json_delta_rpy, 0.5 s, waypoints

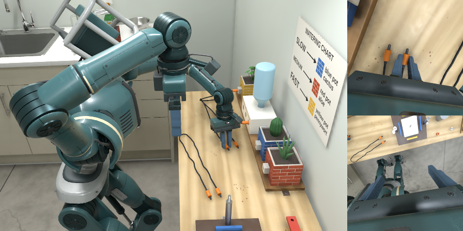R 296 -293 1300, 0 0 -100, 0 -100 0, 110. L 487 127 864, 6 -22 -97, -96 -29 1, 14. Base. Camera 308 -950 1744, -2 83 -56, 100 0 -4

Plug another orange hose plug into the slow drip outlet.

{"left": {"position": {"x": 1.0, "y": 3.2, "z": 20.4}, "rotation": {"roll": 0.0, "pitch": 0.0, "yaw": 1.2}, "grip": 0.00}}
